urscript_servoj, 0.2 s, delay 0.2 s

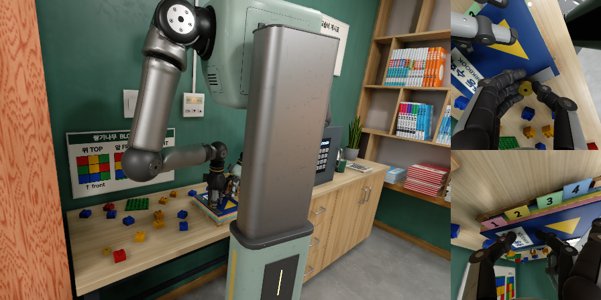R joints 25 45 -73 101 -42 -18 -61, 323 -76 58, -3 52 -86, -100 4 6, 31, tips 0 -25 145, 23 103 129, 0 24 147, -23 103 129. L joints -10 19 -51 110 -22 -85 50, 235 19 65, 6 -3 -100, -90 43 -7, 17, tips 0 18 145, 23 -9 144, 0 -17 146, -23 -9 144. Torso joints 915. Base. Camera -562 388 534, 86 -43 -26, -43 -90 7
servoj([0.4397, 0.7825, -1.2721, 1.7592, -0.7361, -0.3190, -1.0568]) # right
rq_move(192) # right
set_thumb([0.000, -0.025, 0.145]) # right
set_index([0.023, 0.103, 0.129]) # right
set_middle([0.000, 0.024, 0.147]) # right
set_ring([-0.023, 0.103, 0.129]) # right
servoj([-0.1788, 0.3324, -0.8873, 1.9267, -0.3841, -1.4856, 0.8660]) # left
rq_move(220) # left
set_thumb([0.000, 0.018, 0.145]) # left
set_index([0.023, -0.009, 0.144]) # left
set_middle([0.000, -0.017, 0.146]) # left
set_ring([-0.023, -0.009, 0.144]) # left
set_torso([0.915])
set_base([0.000, 0.000, 0.0000])

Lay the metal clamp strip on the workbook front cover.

servoj([0.4413, 0.7761, -1.2746, 1.7470, -0.7438, -0.3132, -1.0558]) # right
rq_move(190) # right
set_thumb([0.000, -0.026, 0.145]) # right
set_middle([0.000, 0.023, 0.147]) # right
servoj([-0.2333, 0.2100, -0.6228, 1.8824, -1.0084, -1.4707, 0.2688]) # left
rq_move(251) # left
set_thumb([0.000, 0.006, 0.141]) # left
set_index([0.023, -0.008, 0.144]) # left
set_middle([0.000, -0.005, 0.142]) # left
set_ring([-0.023, -0.007, 0.144]) # left
set_base([0.000, 0.000, -0.0001])
